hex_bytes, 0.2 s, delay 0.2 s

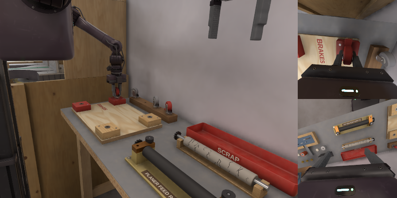R 181 -10 464, 0 100 0, -42 0 91, 110. L -187 348 1202, 0 100 1, 82 0 57, 28. Base. Camera 1285, 1 30 95, 100 -3 0

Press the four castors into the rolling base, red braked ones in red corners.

8008008008008008000008008008008008008009F5800800800
